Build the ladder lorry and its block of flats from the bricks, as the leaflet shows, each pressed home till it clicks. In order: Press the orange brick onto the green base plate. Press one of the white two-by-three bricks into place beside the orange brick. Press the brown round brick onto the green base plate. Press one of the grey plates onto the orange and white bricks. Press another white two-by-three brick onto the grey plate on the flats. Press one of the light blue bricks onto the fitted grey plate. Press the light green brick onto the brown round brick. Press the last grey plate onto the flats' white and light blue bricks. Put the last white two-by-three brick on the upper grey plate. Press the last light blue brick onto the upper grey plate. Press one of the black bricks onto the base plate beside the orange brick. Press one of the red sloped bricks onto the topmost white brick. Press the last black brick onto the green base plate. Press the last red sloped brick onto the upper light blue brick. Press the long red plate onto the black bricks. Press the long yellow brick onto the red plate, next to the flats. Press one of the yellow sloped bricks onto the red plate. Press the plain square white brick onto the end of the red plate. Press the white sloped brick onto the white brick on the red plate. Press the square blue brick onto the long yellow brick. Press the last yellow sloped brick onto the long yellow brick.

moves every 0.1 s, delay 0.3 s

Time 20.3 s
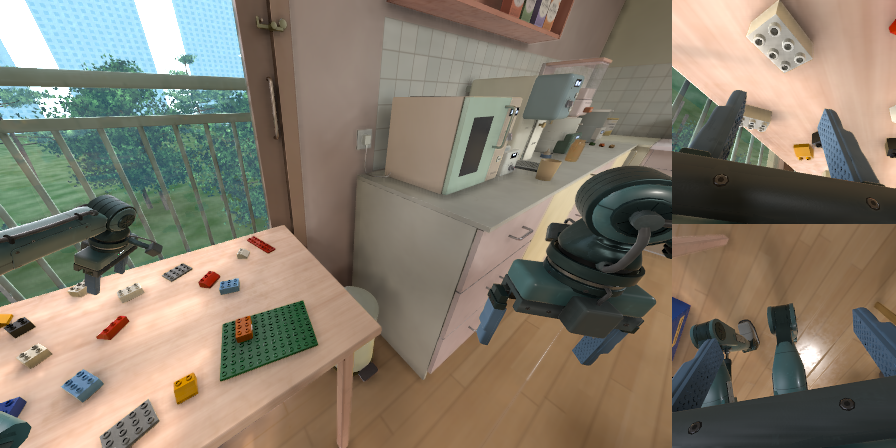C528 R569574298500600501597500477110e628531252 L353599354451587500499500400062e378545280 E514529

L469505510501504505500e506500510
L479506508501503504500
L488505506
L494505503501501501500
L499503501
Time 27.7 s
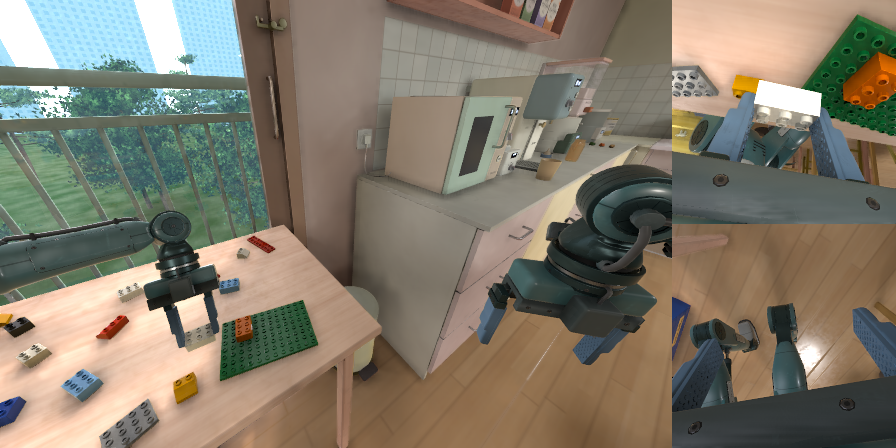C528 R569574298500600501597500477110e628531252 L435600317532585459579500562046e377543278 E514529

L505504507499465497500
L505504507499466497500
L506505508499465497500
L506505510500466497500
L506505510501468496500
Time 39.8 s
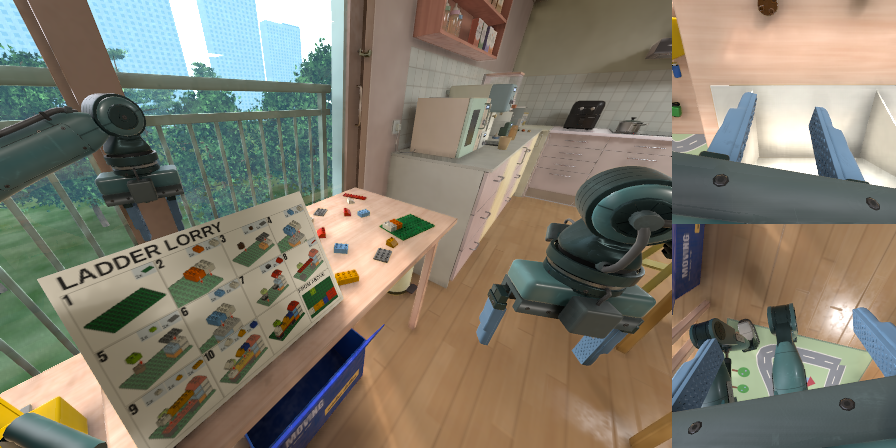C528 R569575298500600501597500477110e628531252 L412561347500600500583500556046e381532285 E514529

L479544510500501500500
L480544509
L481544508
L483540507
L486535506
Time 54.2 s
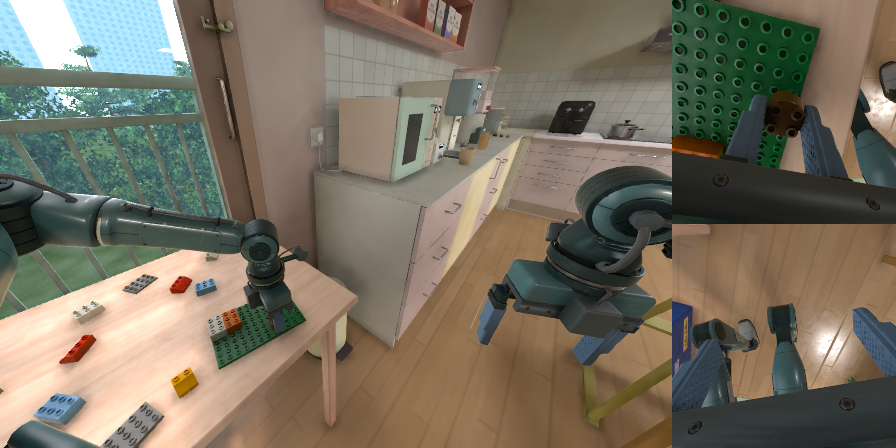C528 R569574298500600501597500477110e628531252 L467607331500600500559500419030e402528306 E514529

L500504501
L500503500
L500504500
L500507500
L500510500
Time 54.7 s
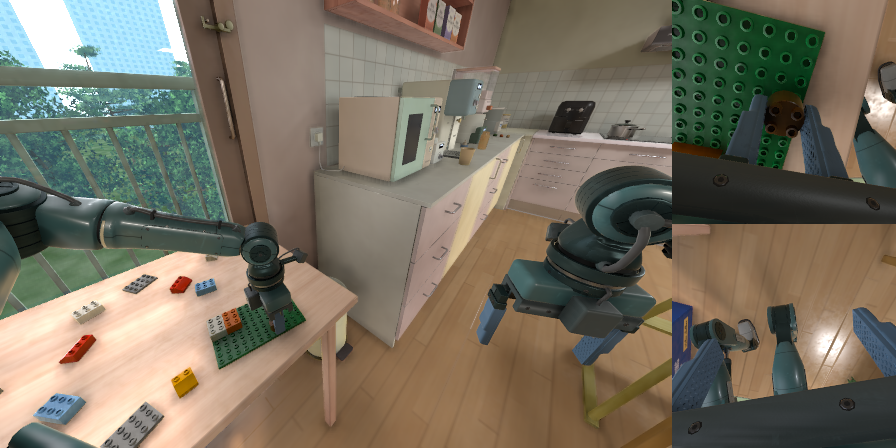C528 R569574298500600501597500477110e628531252 L467609332501600499559499419030e401529306 E514529

L500512500e504501503
L500513499
L500514499
hold
hold
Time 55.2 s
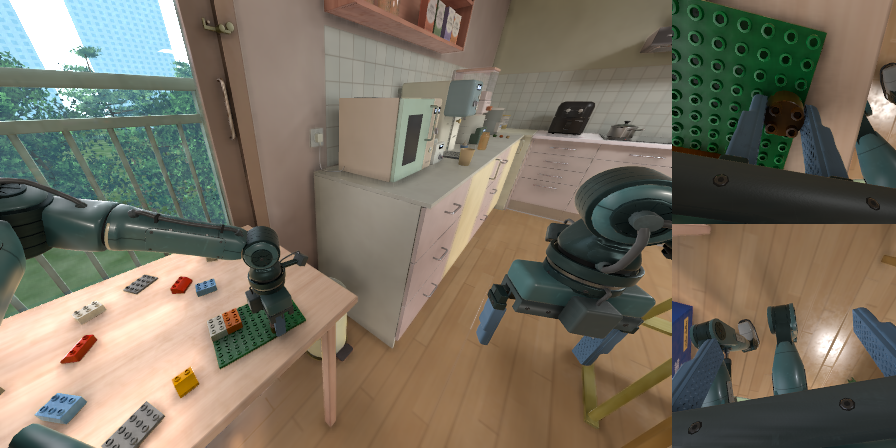C528 R569575298500600501597500477110e628531253 L467611333500600500559500419030e402529308 E514529

L500507500
L500502500500500500510
L500500500500500500509
hold
hold
hold
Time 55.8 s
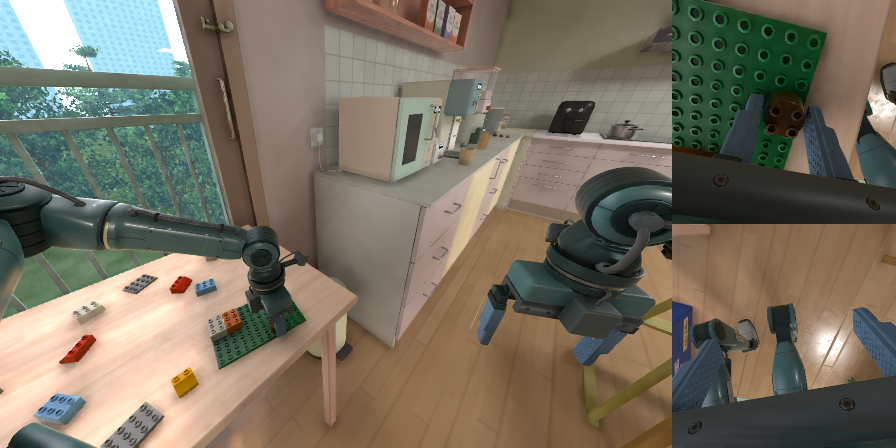C528 R569575298500600501597500477110e628531252 L467611332500600500559500419039e402529307 E514529

hold
L500491500
L498483501
L487480504500498500500
L472483509500495500523
L459488514500492500500
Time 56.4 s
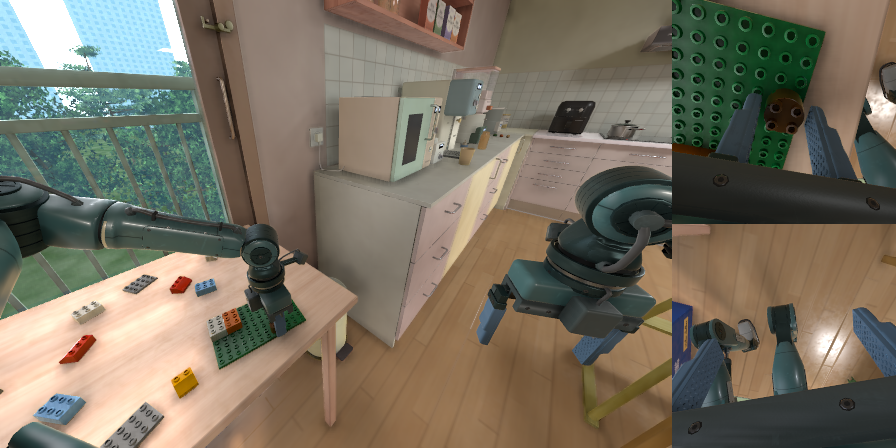C528 R569574298500600501597500477110e628531252 L467608332501600500559500419039e401528306 E514529

L451493516500491500500e474504475
L448497517500490501500e473511474
L448497517500490501500e476517476
L447499518500490501500e480515478
L447499518500490501500e485510481
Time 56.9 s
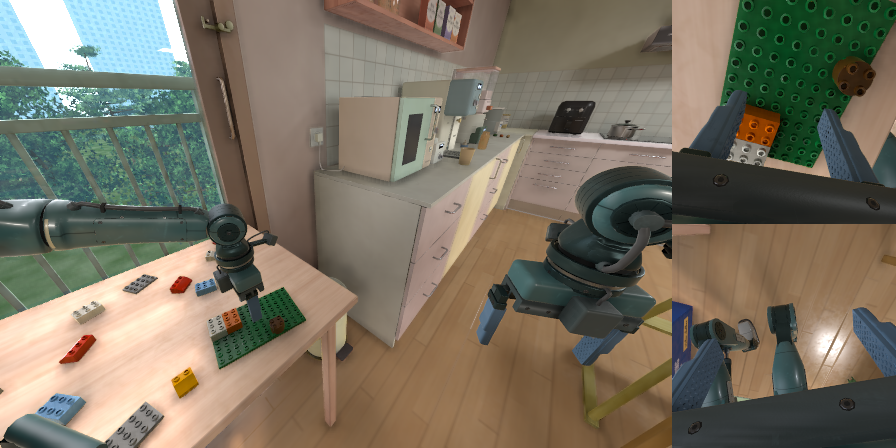C528 R569574298500600501597500477110e628531252 L449602338501600500568499426062e391529297 E514529

L448498518500490501500e488506483
L448498517500490501500e490505485
L449499517500490500500e493504489
L448499518500490500500
L448499517500490501500
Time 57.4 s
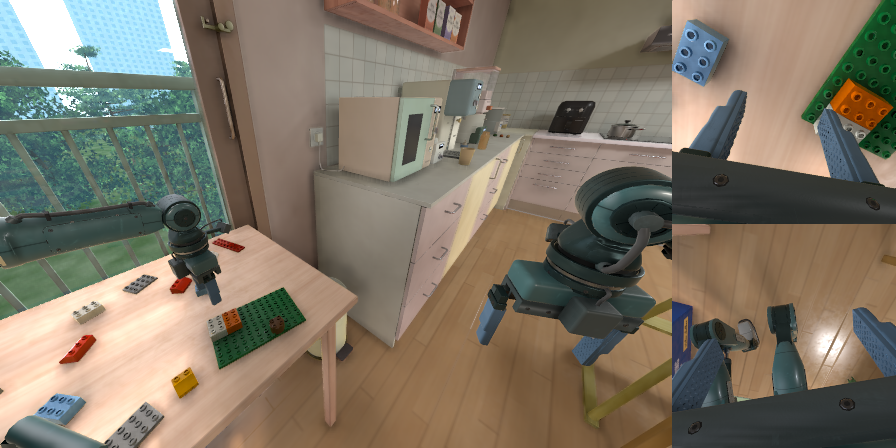C528 R569574298500600501597500477110e628531252 L419601347501600500581499441062e381536285 E514529

L449500517501490501500
L449501517501490501500
L448501518500490501500
L449501517500491501500e508496512
L450502517500491501500
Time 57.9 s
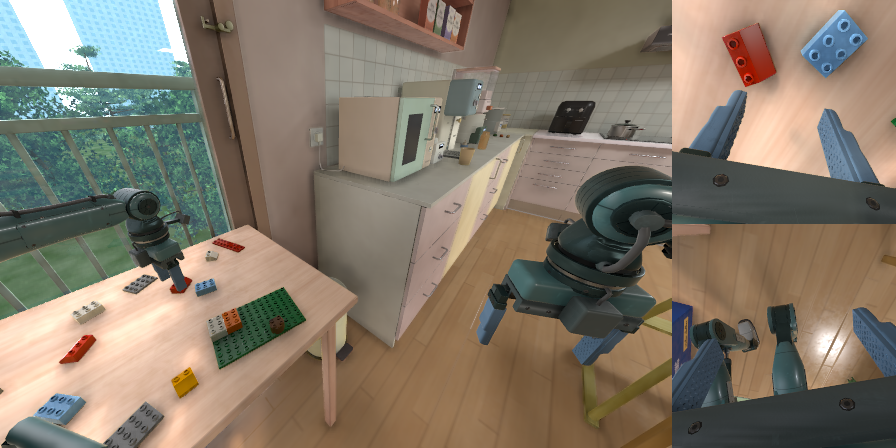C528 R569574298500600501597500477110e628531252 L392601356501600500590499457062e379537283 E514529

L454503516500491501500
L461506514500492500500
L470507511501494500500
L479507508501496501500
L488506505500498501500
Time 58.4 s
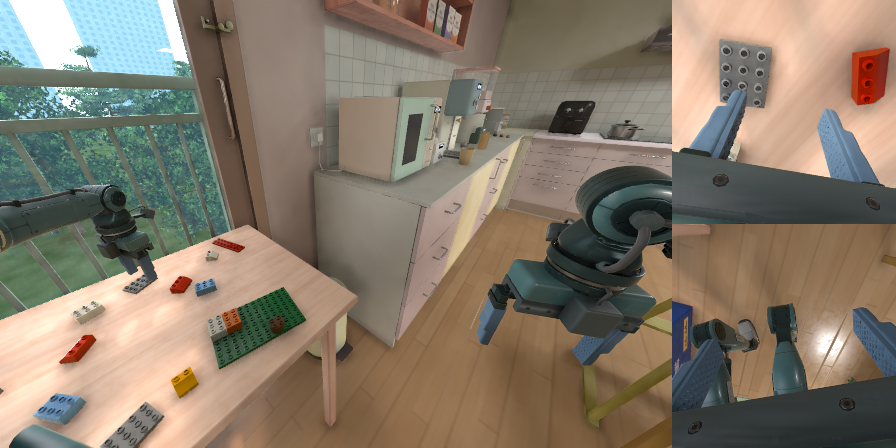C528 R569574298500600501597500477110e628531252 L367602364501600499596499472062e386538292 E514529

L495505502
L498503501
hold
hold
hold
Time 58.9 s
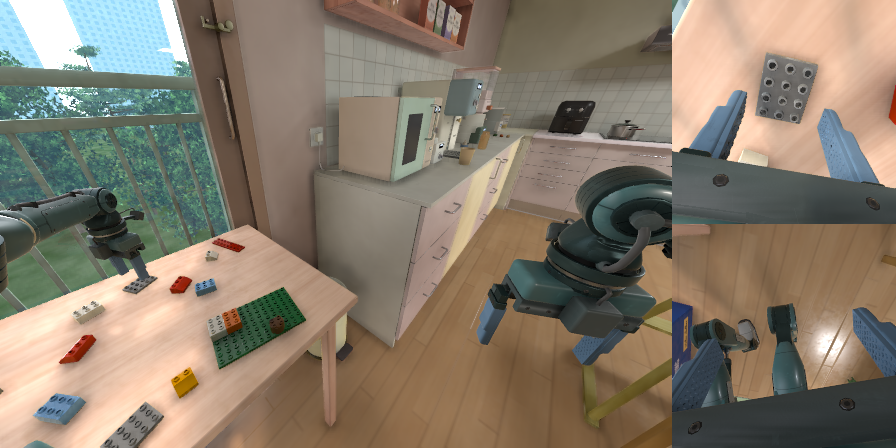C528 R569574298500600501597500477110e628531252 L361605366500600500597500476062e390540298 E514529

L501504501
L502509502500499500500
L502514502
L501516501
L500515500
L500512500
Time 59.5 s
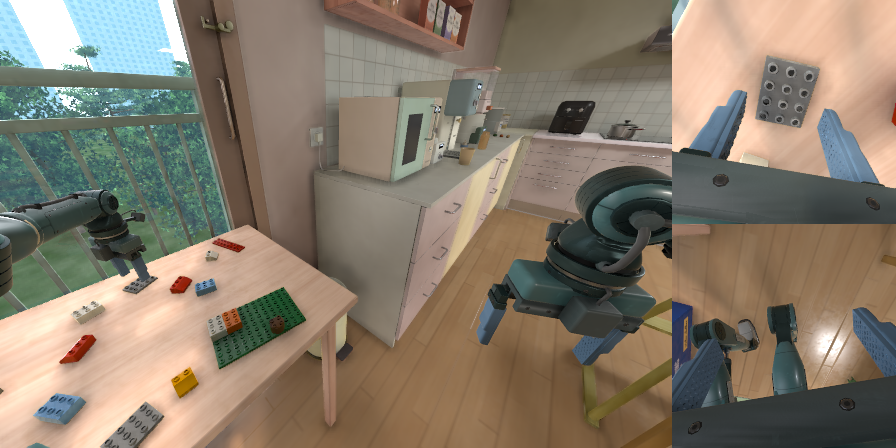C528 R569574298500600501597500477110e628531252 L361607367500600500597500476062e391542299 E514529

L500508500
L500504500
L500502500
hold
L500501500500500500460
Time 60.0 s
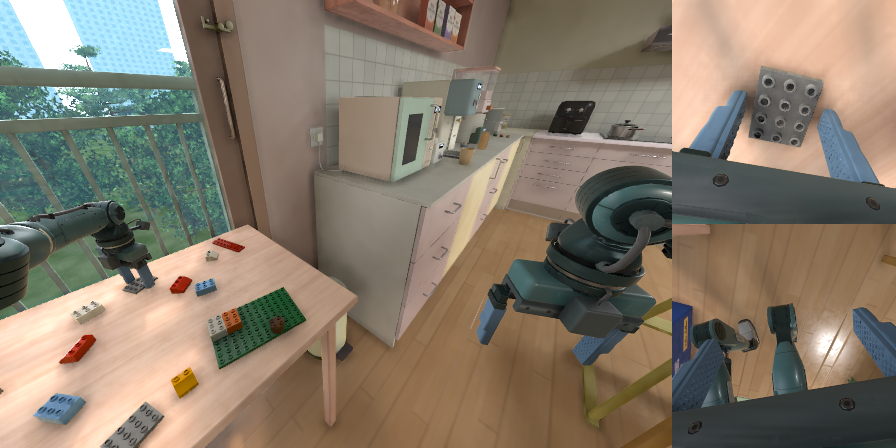C528 R569574298500600501597500477110e628531252 L361613367500600500597500476062e392545300 E514529

L500501500500500500460
L500501500500500500460
L499501500500500500460
L499501500500500500490
L499501500500500500490
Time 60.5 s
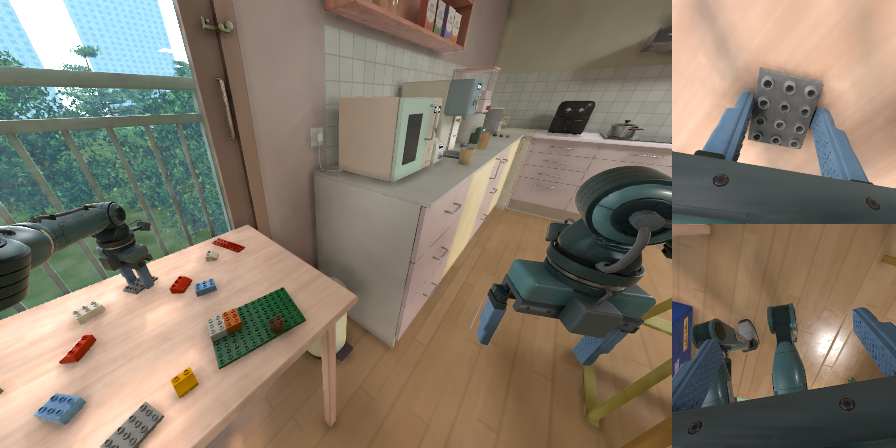C528 R569574298500600501597500477110e628531252 L362614367500600500597500476047e392545300 E514529

L500501500500500500490
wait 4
L500491500
L502483499500501500500
L513480494500504500500e486482484
L526484488500507500500
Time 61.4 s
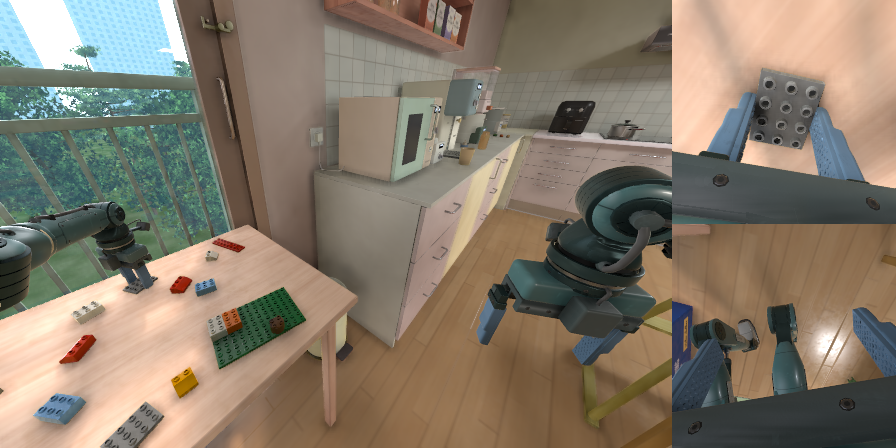C528 R569574298500600501597500477110e628531252 L361613367500600500597500476047e392544300 E514529

L538488482500510500500
L546490478500512500500
L551491477500514500500
L553492477500514500500
L552494476499514500500
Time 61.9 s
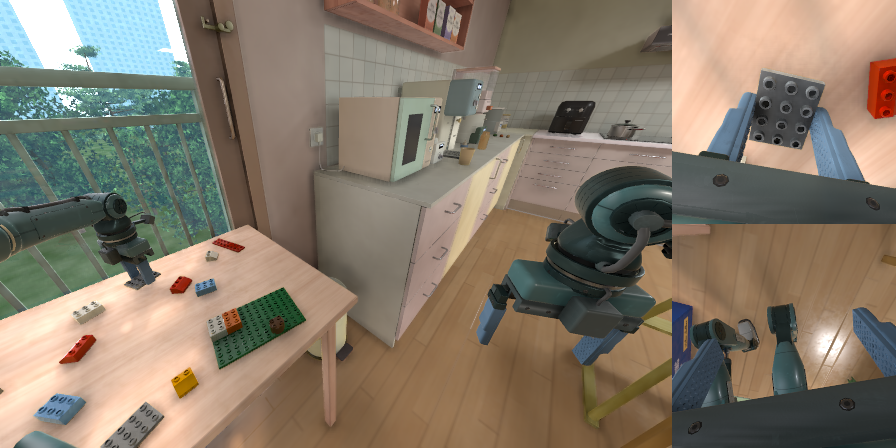C528 R569575298500600501597500477110e628531252 L373606361500600500594500466047e382538287 E514529

L552495476499514499500
L552495476499514499500
L552495476499514499500e500496498
L553496476499514500500
L552497477499514500500
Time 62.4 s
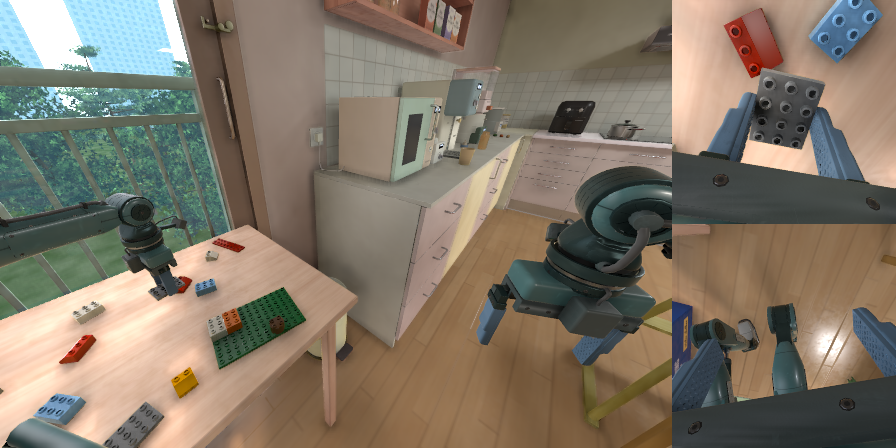C528 R569575298500600501597500477110e628531252 L400602349499600501583501444047e377539279 E514529

L549499477499513499500
L544501479499512499500
L536503483500510499500
L528505487500507500500
L518506492500504499500
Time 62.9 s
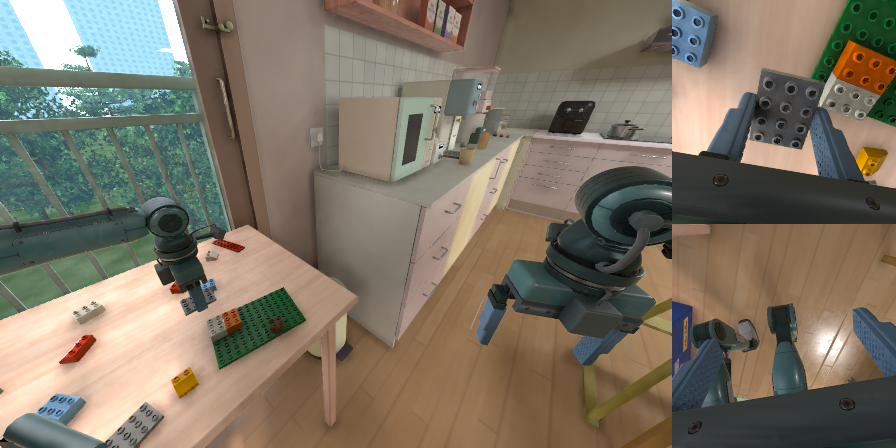C528 R569575298500600501597500477110e628531252 L426600337499600500567501425047e379537282 E514529

L509506496500503499500e503497504
L503505499
L501505500
L500504500
L500503500
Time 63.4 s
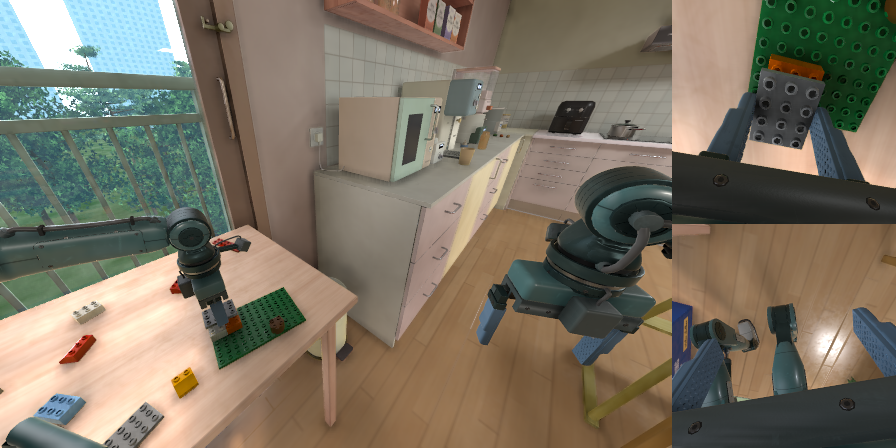C528 R569575298500600501597500477110e628531252 L437603333500600500559500419047e381536285 E514529

hold
L500501500
hold
hold
L501502500499500500500
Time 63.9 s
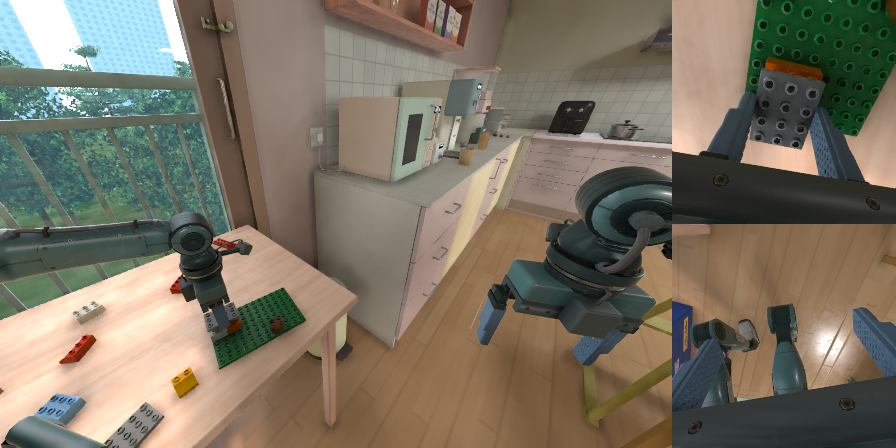C528 R569575298500600501597500477110e628531252 L437605333500600500559500419047e381536285 E514529

L502504499
L501504499
L500503500
L500503500
L500504500
L500509500
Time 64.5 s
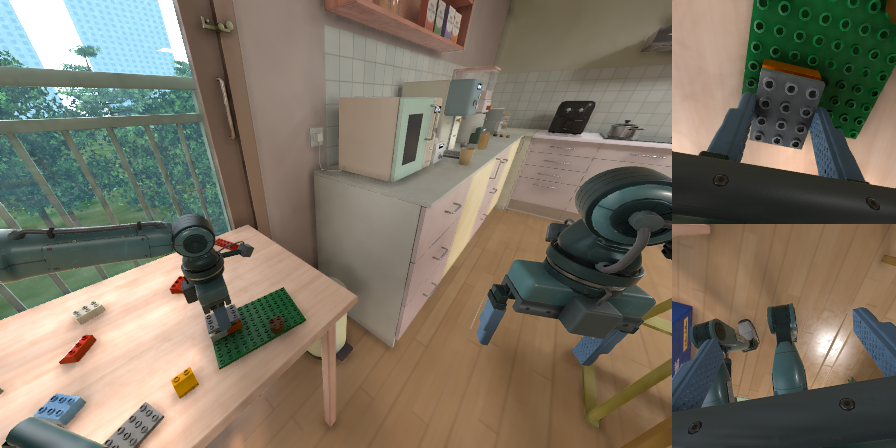C528 R569575298500600501597500477110e628531252 L437606332500600500559500419047e381536286 E514529

L500513500
L500519499499500500500
L500523499
L500523499
L499502502500500500500
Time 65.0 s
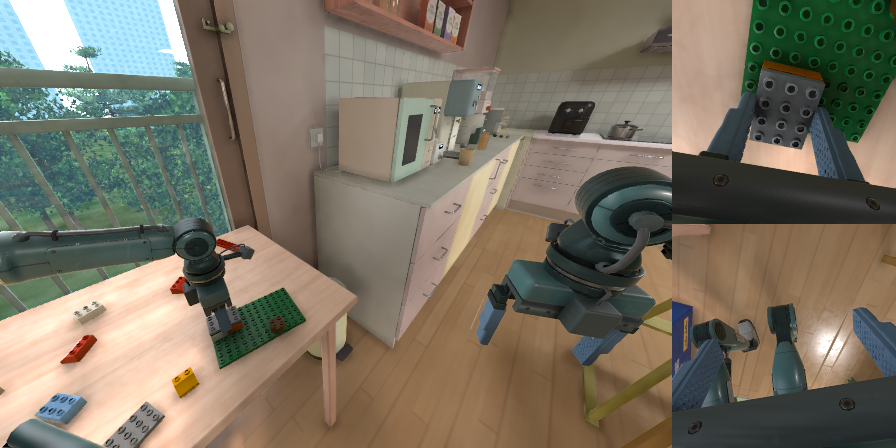C528 R569575298500600501597500477110e628531253 L437608333500600500559500419047e381537287 E514529

hold
L500502501
hold
hold
hold
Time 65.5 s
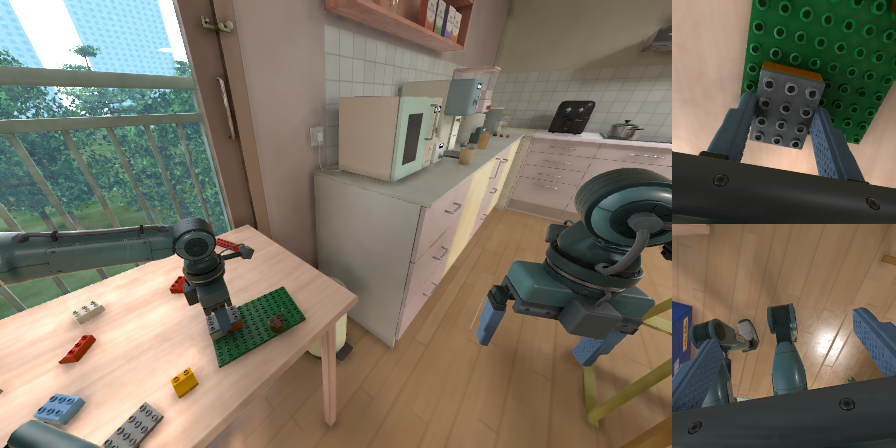C529 R569575298500600501597500477110e628531252 L437607333500600500559500419047e382537286 E514529

L500503500499500500510
L500503500499500501508
hold
L500502499500500500500
hold
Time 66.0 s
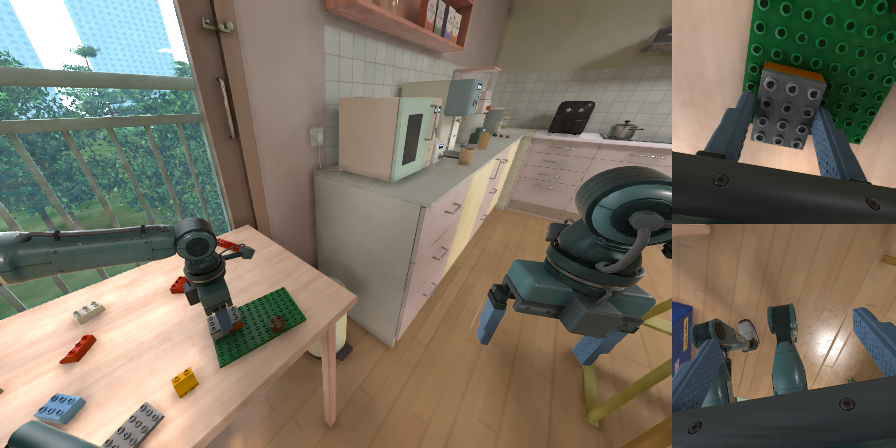C528 R569575298500600501597500477110e628531252 L437608333499600499559500419055e382537287 E514529

hold
hold
L500491500
L499481501
L496470502500499501500
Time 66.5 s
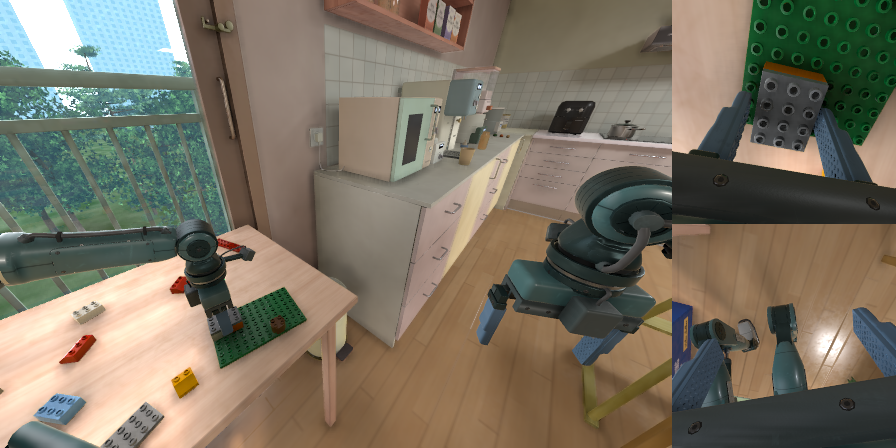C528 R569575298500600501597500477110e628531252 L437609333499600499559500419055e382537287 E514529

L489466505500498501492
L474472512498495502500
L459482519497493503500e496498493
L451492522497492503500e496499493
L449497522498492504500e497501495
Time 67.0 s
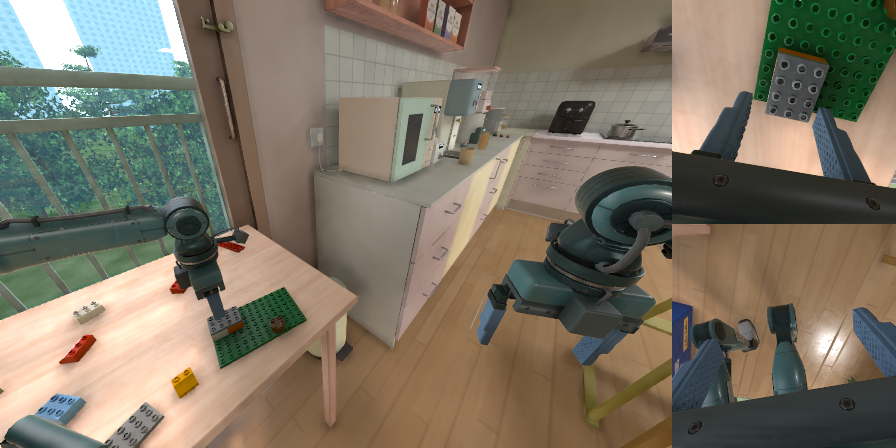C528 R569575298500600501597500477110e628531252 L434596334499600499560500420048e381535285 E514529

L448499520497491504500e499501498
L447500517497491504500
L446500513497491504500
L446500509497491504500
L445500504497491504500
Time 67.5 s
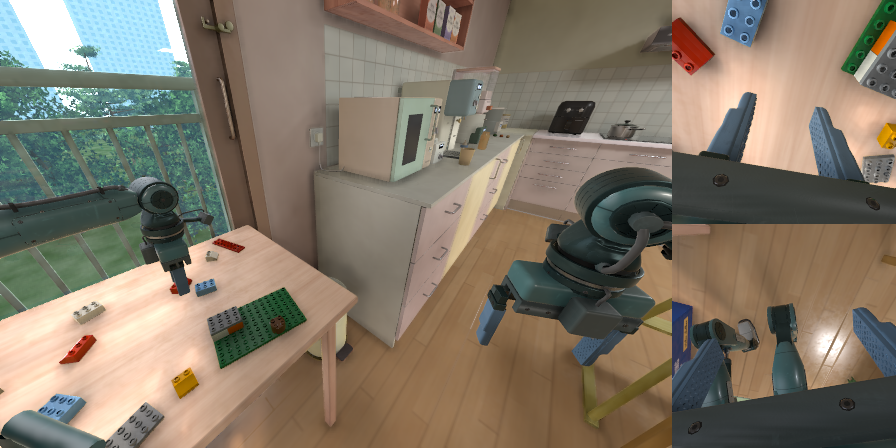C528 R569575298500600501597500477110e628531252 L406593345494599492573499431047e379536282 E514529

L445500500497491504500
L445500495496491503500
L445501491496492503500
L446503488496492503500e499499497
L448507488497492503500
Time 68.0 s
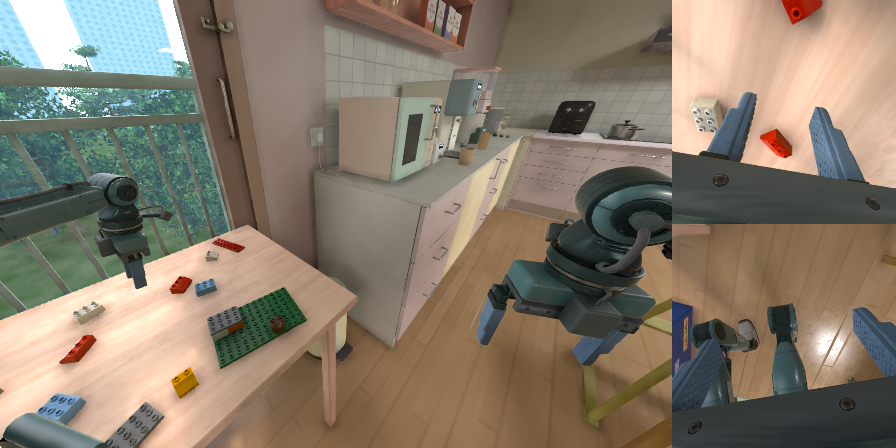C528 R569575298500600501597500477110e628531252 L380593347490598485582500443047e378537281 E514529

L455512490497493503500
L463519491497494502500
L476521495
L488519497500498501500
L496513499
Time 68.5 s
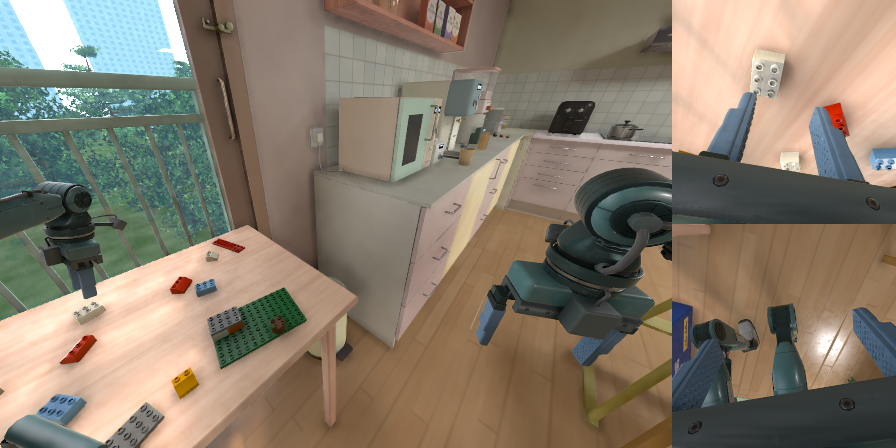C528 R569575298500600501597500477110e628531252 L353598341489597477590499456047e379538282 E514529

L499508500
L500504500
hold
hold
hold
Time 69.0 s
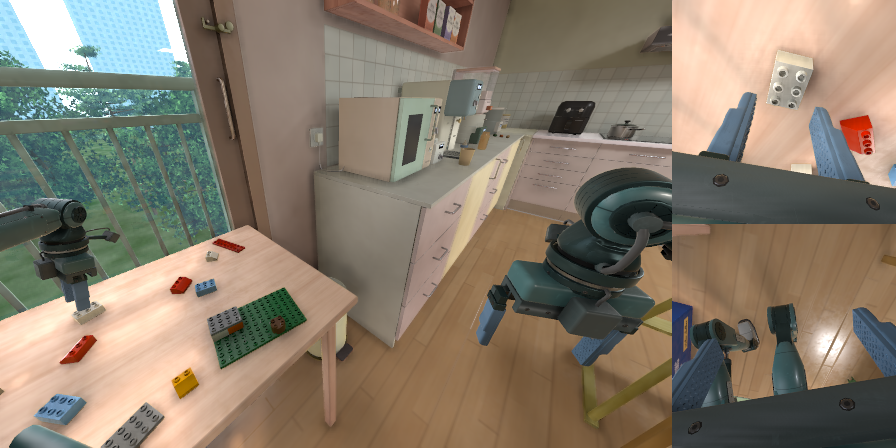C528 R569575298500600501597500477110e628531252 L350604340489597477590500457047e379540283 E514529

L501504501
L502508502
L502513502
L501515501
L500514500
L500511500
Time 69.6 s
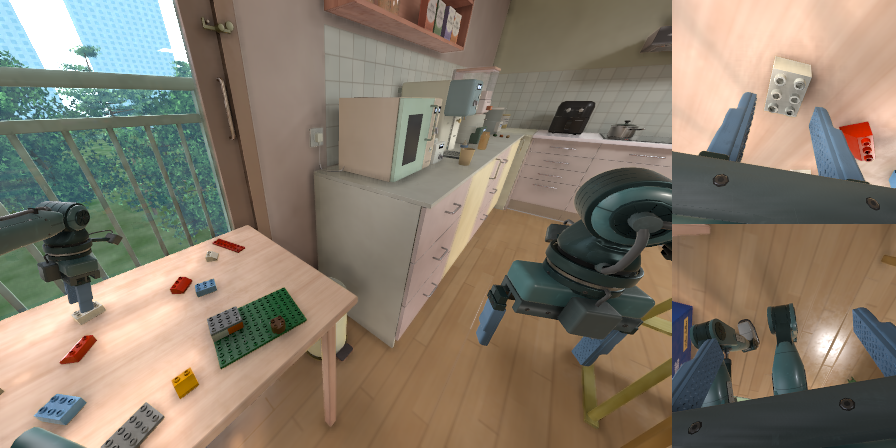C528 R569575298500600501597500477110e628531252 L350607340489597477590500457047e380540284 E514529

L500508500500501500500
L501505501
hold
hold
hold
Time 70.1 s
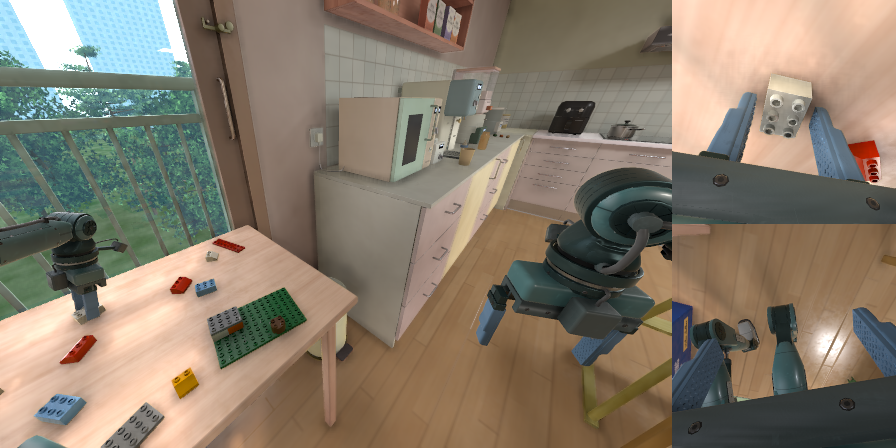C528 R569575298500600501597500477110e628531252 L350612340489597477590500457047e380542285 E514529

L500500500500500500460
L500500500500500500460
L500500500500500500460
L500500500500500500463
hold
hold
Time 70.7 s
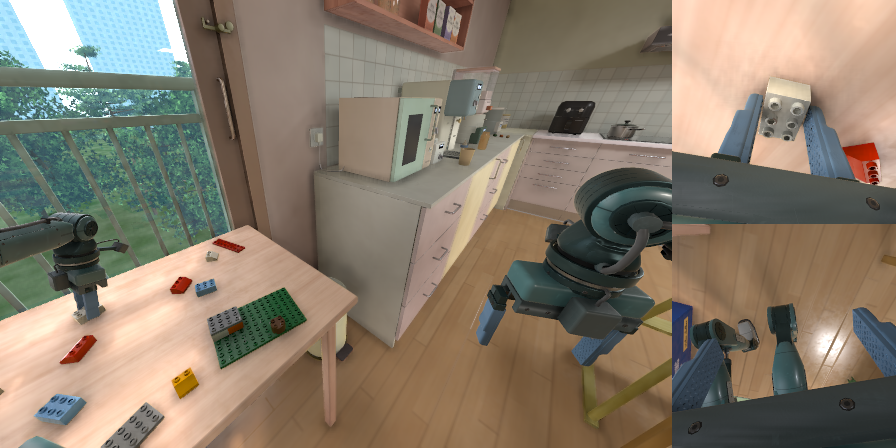C528 R569575298500600501597500477110e628531252 L350613341489597477590500457031e380542285 E514529

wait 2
L499491500
L502483499500499500500
L515480498500494500500
L529484496500489500500
L541488495500485500500
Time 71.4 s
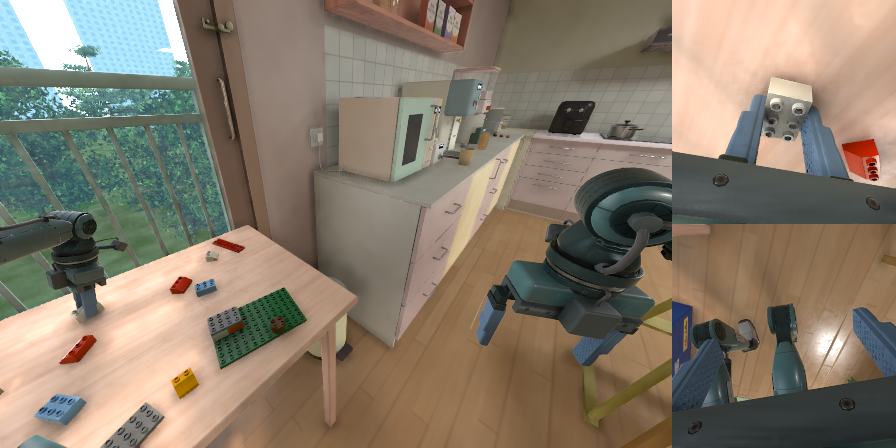C528 R569575298500600501597500477110e628531252 L350609340489597477590500457031e380541284 E514529

L547491493500483500500
L550492493500481500500
L551493493500481499500
L552494493500481499500
L551494493500481499500
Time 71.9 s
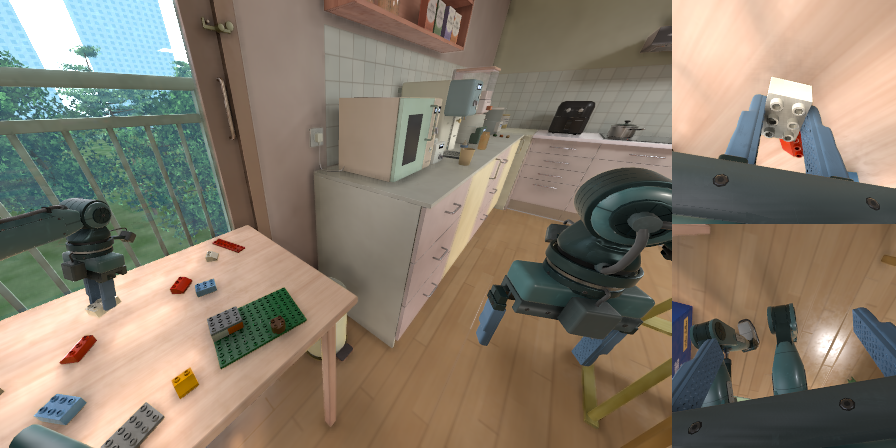C528 R569575298500600501597500477110e628531252 L368604338493597475598501478031e377540279 E514529

L551495493500481499500
L551495494500481499500
L551496494500481499500
L551496494500481499500e504494505
L551496493500482499500
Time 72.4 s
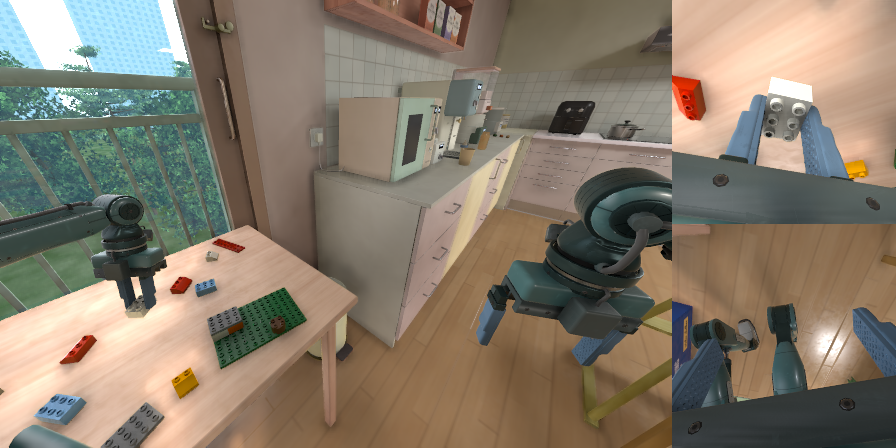C528 R569575298500600501597500477110e628531252 L397600335503597474599501515030e376541277 E514529

L550496493500482499500
L546499493500483499500
L542501495500484499500
L534503496500487499500
L525504496500491499500
